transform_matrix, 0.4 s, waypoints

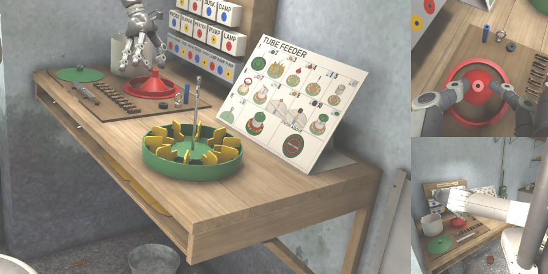R 542 499 945, 42 -32 -85, -57 -82 2, 35, tips 0 -30 176, 30 122 159, 0 28 178, -30 124 157. Camera 703 -1223 1433, 2 92 -40, 100 2 10
matrix: 0.703 -0.572 0.424 0.542 -0.474 -0.820 -0.320 0.499 0.531 0.024 -0.847 0.945; gripper: 0.035; thumb: 0.000 -0.030 0.176; index: 0.030 0.122 0.159; middle: 0.000 0.028 0.178; ring: -0.030 0.124 0.157

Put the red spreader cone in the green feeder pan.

matrix: 0.702 -0.571 0.424 0.542 -0.474 -0.820 -0.320 0.499 0.531 0.023 -0.847 0.925; gripper: 0.026; thumb: 0.000 -0.026 0.176; index: 0.030 0.124 0.157; middle: 0.000 0.024 0.178; ring: -0.030 0.125 0.157
